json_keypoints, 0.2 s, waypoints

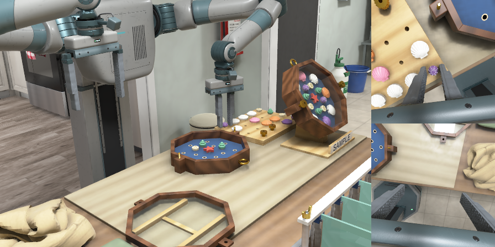R 464 -380 266, 0 0 -100, 0 -100 0, 128. L 454 143 43, 0 0 -100, -39 -92 0, 30. Base. Camera 1359 -962 566, -66 66 -34, 72 69 -5
{"right": {"points": [463.9, -380.5, 385.9, 463.7, -306.5, 265.9, 463.6, -454.5, 265.9]}, "left": {"points": [454.1, 142.7, 163.2, 444.3, 119.8, 43.2, 463.6, 165.7, 43.2]}, "base": [0.0, 0.0, 0.000]}

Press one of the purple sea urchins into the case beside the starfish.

{"right": {"points": [463.6, -380.7, 385.8, 463.2, -306.6, 265.9, 463.2, -454.6, 265.8]}, "left": {"points": [454.2, 141.9, 160.6, 444.4, 119.1, 40.5, 463.7, 165.0, 40.6]}, "base": [0.0, -0.2, 0.000]}
